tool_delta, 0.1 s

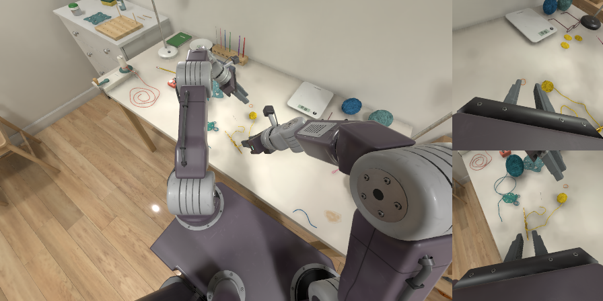R 84 562 376, -33 82 47, 82 1 57, 24. L 91 598 648, 65 76 4, 5 1 -100, 33. Camera 1417, 0 86 51, 100 0 0

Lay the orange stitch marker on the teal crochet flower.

R504499487500500500500 L497486519501500498500
